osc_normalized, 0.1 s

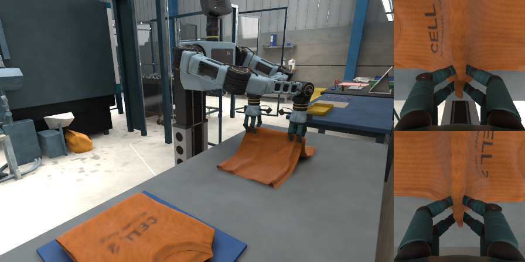R 508 13 123, 0 0 -100, 0 100 0, 2, tips 18 -11 129, 19 7 128, -19 9 129, -19 -8 129. L 293 11 122, 0 0 -100, 0 -100 0, 2, tips 19 11 128, 19 -8 127, -19 -10 128, -19 9 128. Base. Camera 794 -1022 486, -61 73 -31, 77 64 -2

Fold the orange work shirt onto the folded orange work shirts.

[0.000, 0.000, 0.048, 0.000, 0.000, 0.000, 1.00, 0.000, 0.000, 0.000, 0.000, 0.000, 0.000, 0.000, 0.000, 0.000, 0.000, 0.000, 0.000, -0.001, -0.002, 0.051, 0.000, 0.000, 0.000, 1.00, 0.000, 0.000, 0.000, 0.000, 0.000, 0.000, 0.000, 0.000, 0.000, 0.000, 0.000, 0.000, 0.000, 0.000, 0.000]
